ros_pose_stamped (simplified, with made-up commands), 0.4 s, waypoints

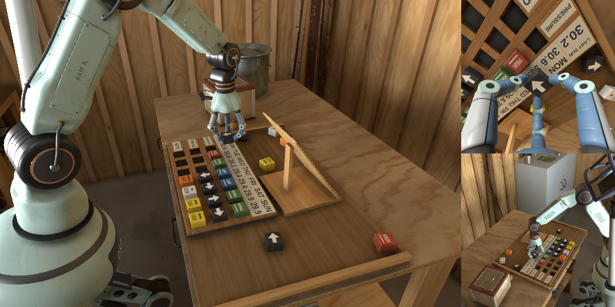R 414 217 103, 1 1 -100, 96 27 1, 40, tips 0 -28 146, 25 14 146, -24 13 146. Base. Camera 200 -645 586, 21 82 -53, 96 -27 -4
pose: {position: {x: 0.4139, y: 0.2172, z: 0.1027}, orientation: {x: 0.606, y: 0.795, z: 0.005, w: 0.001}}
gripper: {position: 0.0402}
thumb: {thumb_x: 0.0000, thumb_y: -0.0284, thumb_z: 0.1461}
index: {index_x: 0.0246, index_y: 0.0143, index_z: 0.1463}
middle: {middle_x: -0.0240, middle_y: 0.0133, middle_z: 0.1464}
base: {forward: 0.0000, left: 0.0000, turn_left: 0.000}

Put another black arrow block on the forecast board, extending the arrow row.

pose: {position: {x: 0.3269, y: 0.1583, z: 0.0980}, orientation: {x: 0.609, y: 0.793, z: 0.000, w: -0.003}}
gripper: {position: 0.0257}
thumb: {thumb_x: 0.0000, thumb_y: -0.0261, thumb_z: 0.1456}
index: {index_x: 0.0208, index_y: 0.0128, index_z: 0.1452}
middle: {middle_x: -0.0189, middle_y: 0.0108, middle_z: 0.1443}
base: {forward: -0.0002, left: 0.0000, turn_left: 0.000}
